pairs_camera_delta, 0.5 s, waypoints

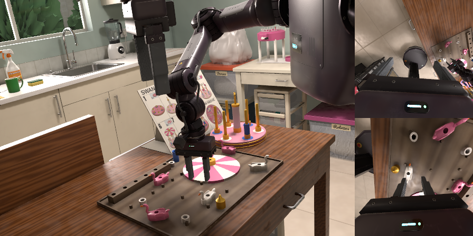R 64 171 1033, 13 94 32, -91 -1 42, 40. L -38 -61 549, 13 94 31, -26 -27 93, 110. Base. Camera 586, -13 -94 -31

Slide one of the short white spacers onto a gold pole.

R: position x=-47 y=+64 z=-81 rotation rx=-0.5 ry=-2.5 rz=-0.3 | L: position x=+0 y=+1 z=-1 | base forward=+0 left=+0 turn_left=+0.0
